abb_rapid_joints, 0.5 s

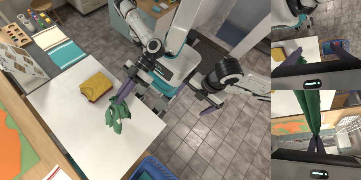R joints 155 6 -107 89 -81 72 -84, 507 35 455, 84 4 -55, 12 96 25, 6. L joints -1 137 50 98 -30 113 -135, 266 261 416, 0 0 -100, 0 100 0, 128. Torso joints 361. Base. Camera 624 208 980, -35 -27 -90, -70 71 7
T_ROB_R: MoveAbsJ [154.5,6.4,-106.8,89.2,-81.5,72.3,-83.7], vmax, fine, tool0;
T_ROB_R: g_MoveTo 6.5;
T_ROB_L: MoveAbsJ [-1.5,136.5,49.7,98.5,-30.4,113.3,-135.0], vmax, fine, tool0;
T_ROB_L: g_MoveTo 128.0;
Set_torso [360.5];
Set_base [0.0,0.0,0.0];

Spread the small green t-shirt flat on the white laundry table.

T_ROB_R: MoveAbsJ [154.2,11.0,-100.6,89.0,-92.3,71.9,-99.3], vmax, fine, tool0;
T_ROB_R: g_MoveTo 5.5;
T_ROB_L: MoveAbsJ [-1.4,136.5,49.8,98.4,-30.3,113.4,-135.0], vmax, fine, tool0;
